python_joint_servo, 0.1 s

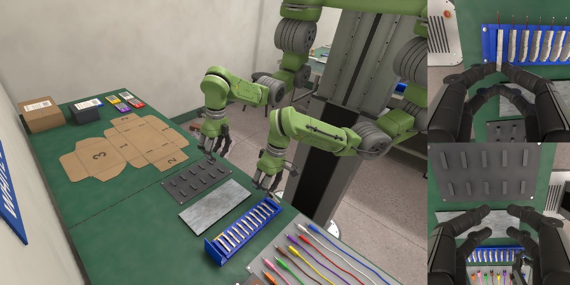R joints -3 -22 91 48 112 157 -65, 478 -177 139, 1 1 -100, -100 0 -1, 22, tips 19 -19 147, 18 19 147, -18 19 146, -18 -18 146. L joints -34 -28 72 69 124 138 -19, 406 -1 59, 10 0 -99, 99 0 10, 1, tips 18 8 146, 18 -9 146, -18 -5 146, -18 6 145. Torso joints 664. Base. Camera 897 277 636, -55 -60 -59, -75 66 2
right.servo_j([-0.049, -0.391, 1.588, 0.839, 1.956, 2.748, -1.143])
right.gripper.move(0.022)
right.move_thumb(0.019, -0.019, 0.147)
right.move_index(0.018, 0.019, 0.147)
right.move_middle(-0.018, 0.019, 0.146)
right.move_ring(-0.018, -0.018, 0.146)
left.servo_j([-0.589, -0.494, 1.256, 1.205, 2.168, 2.402, -0.340])
left.gripper.move(0.001)
left.move_thumb(0.018, 0.008, 0.146)
left.move_index(0.018, -0.009, 0.146)
left.move_middle(-0.018, -0.005, 0.146)
left.move_ring(-0.018, 0.006, 0.145)
torso.move(0.664)
base.move(0.000, 0.000, 0.000)

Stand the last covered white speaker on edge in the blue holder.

right.servo_j([-0.050, -0.400, 1.598, 0.840, 1.952, 2.751, -1.144])
right.move_thumb(0.019, -0.019, 0.146)
right.move_middle(-0.018, 0.018, 0.146)
right.move_ring(-0.018, -0.019, 0.146)
left.servo_j([-0.588, -0.493, 1.256, 1.204, 2.169, 2.403, -0.341])
left.gripper.move(0.000)
left.move_thumb(0.018, -0.003, 0.141)
left.move_index(0.018, 0.007, 0.139)
left.move_middle(-0.018, 0.008, 0.139)
left.move_ring(-0.018, -0.008, 0.138)
